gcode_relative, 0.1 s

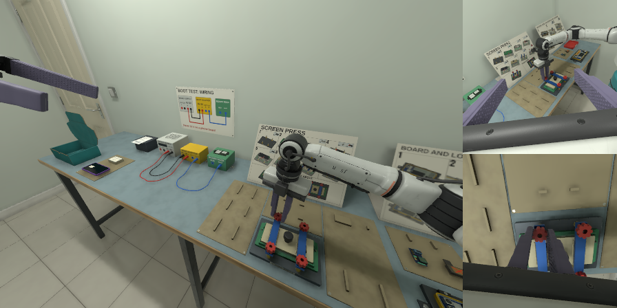R 501 -222 68, 0 0 -100, -72 -70 0, 26. L 463 218 471, 12 -92 -38, -99 -14 3, 128. Base. Camera 160 -12 505, 87 -12 -48, -13 -99 0

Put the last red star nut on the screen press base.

T1 G91 G1 X0.0 Y0.0 Z0.0 A-0.1 B0.0 C-11.4 S21.3
